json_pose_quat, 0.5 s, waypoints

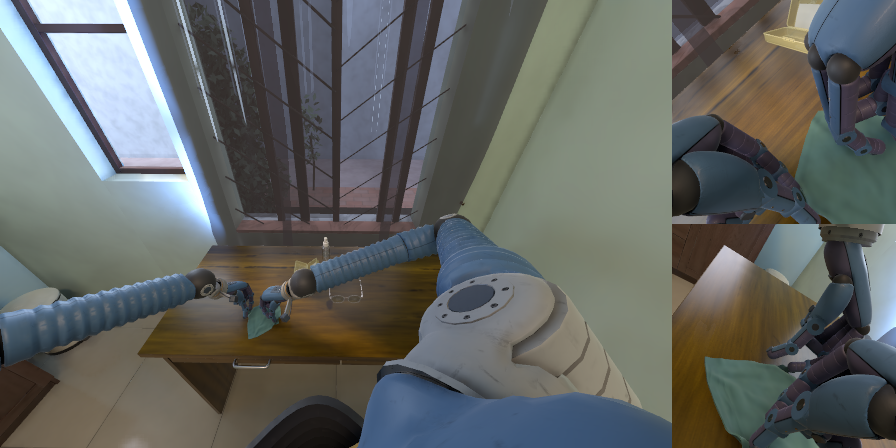R 544 -220 24, 5 18 -98, 92 39 12, 0, tips 17 30 144, 15 55 142, 7 34 82, -9 32 70. L 630 -165 25, -25 3 -97, -52 84 16, 5, tips 17 -27 144, 15 -60 142, 6 -34 81, -9 -32 70. Camera 61 -65 768, 58 -57 -59, -70 -72 0
{"right": {"position": [0.544, -0.220, 0.024], "rotation": [0.029, -0.547, -0.832, -0.090], "gripper": 0.000, "thumb": [0.017, 0.030, 0.144], "index": [0.015, 0.055, 0.142], "middle": [0.007, 0.034, 0.082], "ring": [-0.009, 0.032, 0.070]}, "left": {"position": [0.630, -0.165, 0.025], "rotation": [0.117, 0.279, -0.952, -0.049], "gripper": 0.005, "thumb": [0.017, -0.027, 0.144], "index": [0.015, -0.060, 0.142], "middle": [0.006, -0.034, 0.081], "ring": [-0.009, -0.032, 0.070]}}

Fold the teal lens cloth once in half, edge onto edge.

{"right": {"position": [0.550, -0.217, 0.019], "gripper": 0.001, "thumb": [0.015, 0.028, 0.143], "middle": [0.007, 0.034, 0.080], "ring": [-0.009, 0.032, 0.069]}, "left": {"position": [0.630, -0.165, 0.019], "gripper": 0.006, "thumb": [0.015, -0.023, 0.144], "middle": [0.006, -0.035, 0.082], "ring": [-0.009, -0.032, 0.069]}}
